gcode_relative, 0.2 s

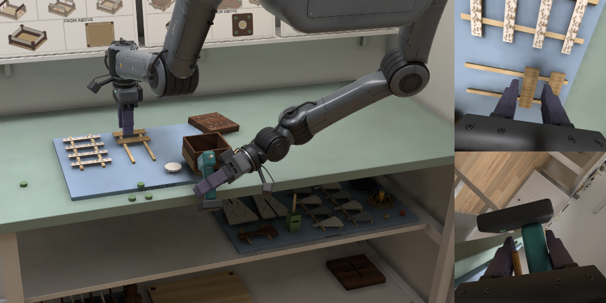R 169 216 827, -13 91 -39, -78 15 61, 51. L 530 314 844, 0 0 -100, 100 0 0, 39. Base. Camera -1166 676 1630, 83 -33 -44, -35 -94 4

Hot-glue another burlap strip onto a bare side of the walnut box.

T1 G91 G1 X-0.4 Y0.0 Z-0.6 A0.0 B0.0 C0.0 S41.2
T2 G91 G1 X-0.1 Y0.2 Z-1.2
